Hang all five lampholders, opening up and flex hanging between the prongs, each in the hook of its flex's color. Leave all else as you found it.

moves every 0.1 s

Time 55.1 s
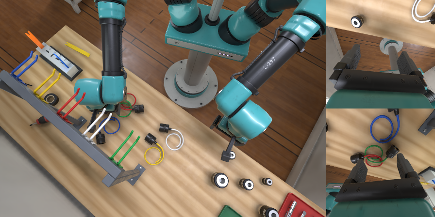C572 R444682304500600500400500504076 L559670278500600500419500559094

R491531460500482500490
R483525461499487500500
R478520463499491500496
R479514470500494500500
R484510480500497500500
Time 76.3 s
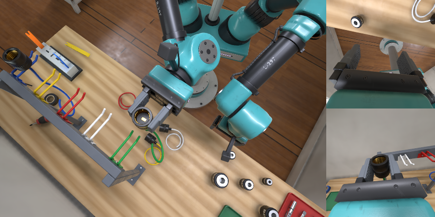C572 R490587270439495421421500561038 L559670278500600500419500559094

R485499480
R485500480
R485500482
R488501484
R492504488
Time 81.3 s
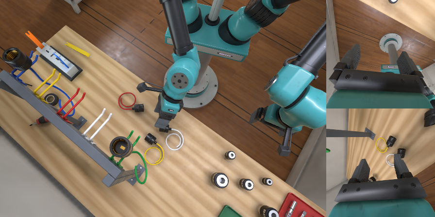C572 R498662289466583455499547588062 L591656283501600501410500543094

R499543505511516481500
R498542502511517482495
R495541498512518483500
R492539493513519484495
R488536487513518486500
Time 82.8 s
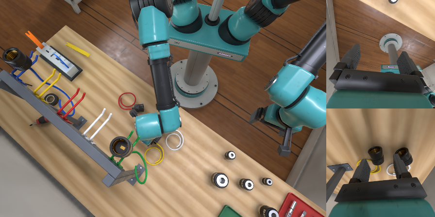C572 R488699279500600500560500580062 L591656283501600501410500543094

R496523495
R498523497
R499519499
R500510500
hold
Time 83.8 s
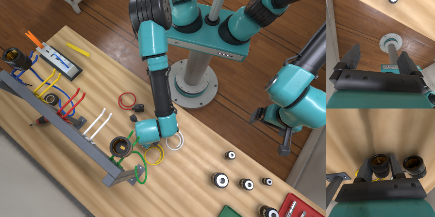C572 R487709278500600500560500580040 L591656283501600501410500543094

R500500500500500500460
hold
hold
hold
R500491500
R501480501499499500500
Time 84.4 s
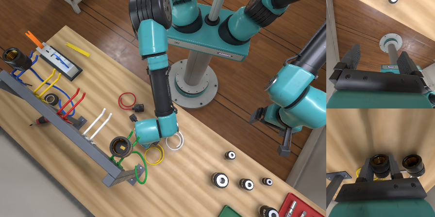C572 R487706278500600500560500580038 L591656283501600501410500543094

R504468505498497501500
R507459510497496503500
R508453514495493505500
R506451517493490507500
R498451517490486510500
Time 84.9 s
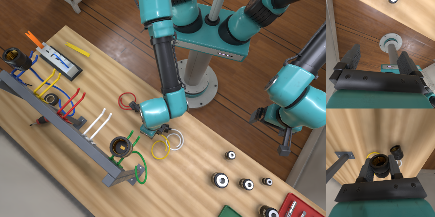C572 R490685284493599491550511586038 L591656283501600501410500543094

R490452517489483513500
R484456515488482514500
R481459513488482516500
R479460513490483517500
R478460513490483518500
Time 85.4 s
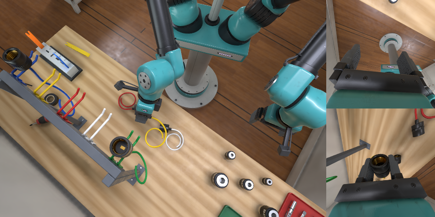C572 R480658293471588462508541591038 L591656283500600501410500543094

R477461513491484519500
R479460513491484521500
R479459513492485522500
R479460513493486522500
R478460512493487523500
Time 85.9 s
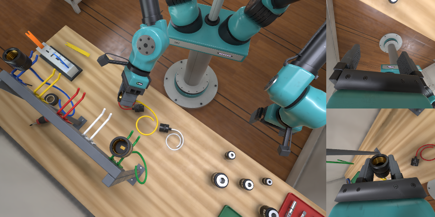C572 R468636300454565440464548580038 L591656283500600501410500543094

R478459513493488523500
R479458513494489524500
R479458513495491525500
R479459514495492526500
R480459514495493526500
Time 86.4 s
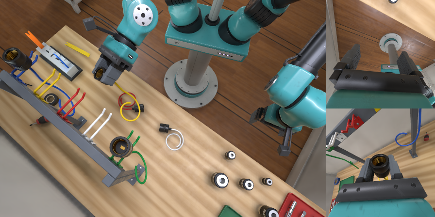C572 R458616307443536426433533567038 L591656283500600501410500543094

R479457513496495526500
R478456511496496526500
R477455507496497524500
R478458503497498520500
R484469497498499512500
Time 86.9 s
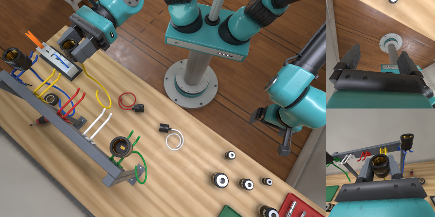C572 R445590312440502420420501560038 L591656283501600501410500543094

R490481493499500505500
R495491495
hold
hold
hold
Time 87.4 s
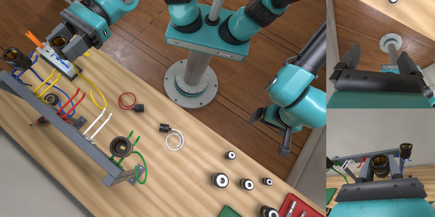C572 R443587310440500420420500560038 L591656283501600501410500543094

hold
hold
hold
hold
hold
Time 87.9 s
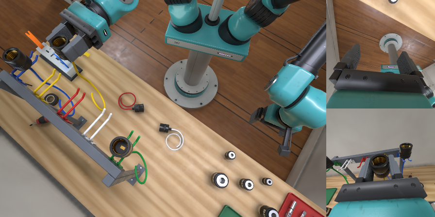C572 R443587310440500420420500560038 L591656283501600501410500543094

hold
hold
hold
hold
hold
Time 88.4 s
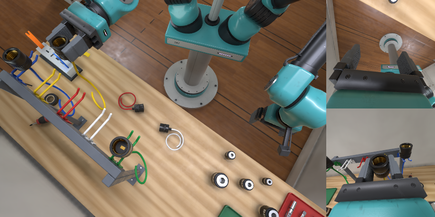C572 R443587310440500420420500560038 L591656283501600501410500543094

R499500499
R496500494502500499500
R492501488503500498500
R489501484504500497500
R486500482504501497500
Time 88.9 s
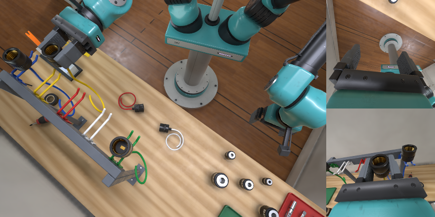C572 R440587306440505420420500560038 L591656283501600501410500543094

R485500481502501498500
R485500480
R485501481
R487501484
R491504489
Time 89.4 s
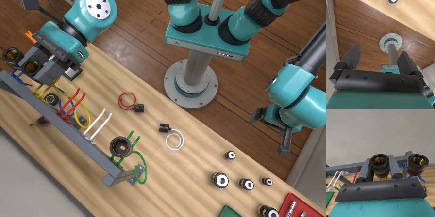C572 R432587295439507421421500561038 L591656283501600501410500543094

R496507494
R498509498
R499510499
R500510500
R500508500
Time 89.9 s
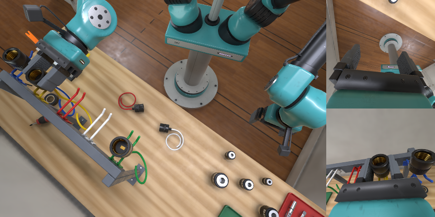C572 R431592294439507421421500561038 L591656283501600501410500543094

hold
hold
R500501500501500500524
hold
hold
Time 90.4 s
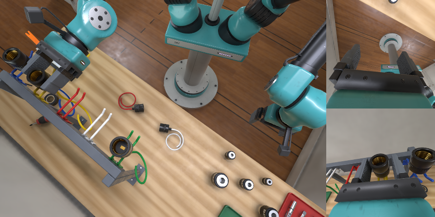C572 R431593294439508421421499561057 L591656283501600501410500543094

hold
hold
hold
hold
hold
hold
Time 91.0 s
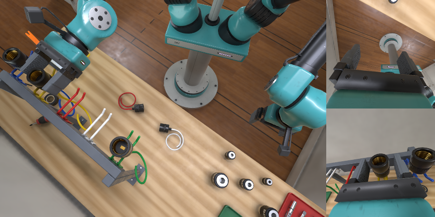C572 R431593294439508421421499561062 L591656283501600501410500543094

hold
hold
R506500507
R513500516
R521498527
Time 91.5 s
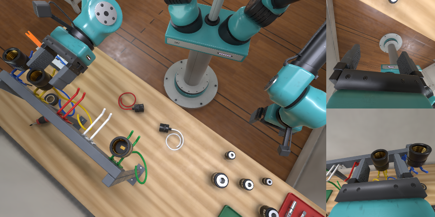C572 R435593298439508421421500561062 L591656283501600501410500543094

R527500535501500500500
R530508536507499502500
R530520531515498505500
R523529520521497507500
R516535508525495508500
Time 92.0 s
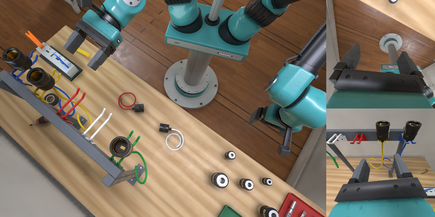C572 R448601314440519422420482557062 L591656283500600501410500543094

R511537501526494508500
R510536500526493509500
R510537500525491508500
R510537500525490507500
R509536500525489507500
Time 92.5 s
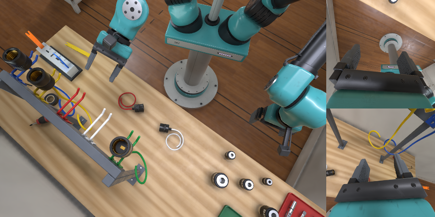C572 R454623314447549430419446523062 L591656283501600501410500543094

R510536500524488506500
R510536500524487506500
R510535500523486506500
R510536500523484505500
R510536501522484504500
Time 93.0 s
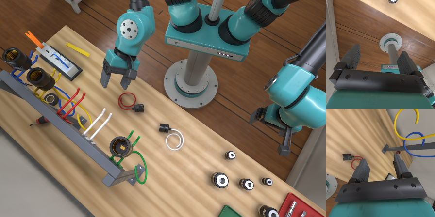C572 R459641314457570443425437480062 L591656283501600501410500543094

R510535500521483503500
R510535501521482502500
R510535501521481501500
R510535501520480501500
R511535501519479500500
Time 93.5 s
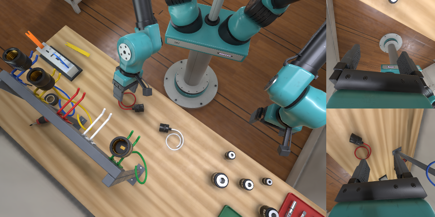C572 R465663314472589463446454429062 L591656283501600501410500543094

R511534501518479499500
R510534501517479498500
R510534501516478496500
R511534501516477495500
R511533501515477495500
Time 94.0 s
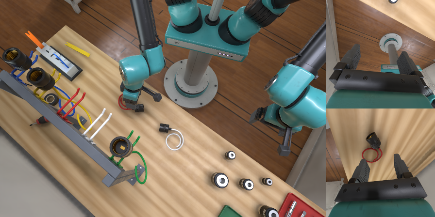C572 R470680315487598482477480405062 L591656283501600501410500543094

R510531501513478495500
R509529501511480494500
R506522500509485495500
R504515500506490496500
R502507501503495498500
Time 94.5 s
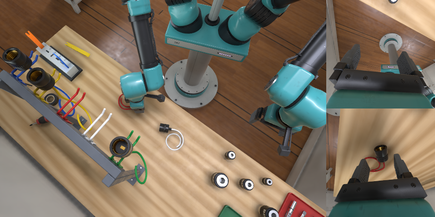C572 R475694315500600500509500400062 L591656283501600501410500543094

hold
R500500500
hold
R500501499
R498508498
R496517498500499500500
R497524498
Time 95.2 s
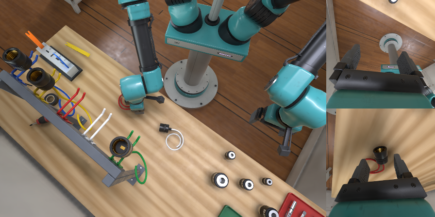C572 R474698314500600500510500400062 L591656283501600501410500543094

R498526498
R499524499
R500518500
R500510500
R500502500
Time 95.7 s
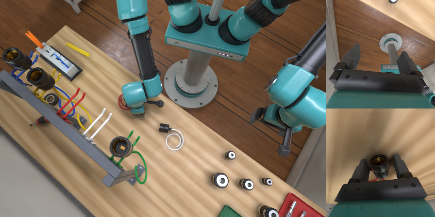C572 R473709314500600500510500401062 L591656283501600501410500543094

hold
R500500500500500500460
R500500500500500500460
R500500500500500500460
R500500500500500500460
